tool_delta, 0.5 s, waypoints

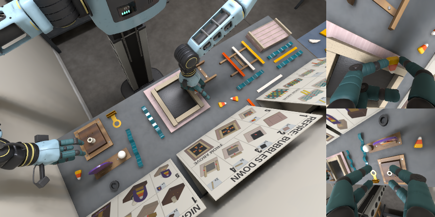R -308 567 33, 37 92 12, -88 38 -27, 35, tips 19 -25 131, 19 26 132, -19 25 131, -19 -25 131. L 125 682 322, 22 97 -10, 84 -25 -48, 20, tips 19 44 131, 19 8 119, -19 21 85, -19 92 115. Base. Camera 739, -1 95 31, 100 1 0

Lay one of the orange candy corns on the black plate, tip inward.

R500500500500500500501t500500500i500500500m500500500r500500500 L474454484496484549485t500497500i500503498m500500500r500499500 B500500500
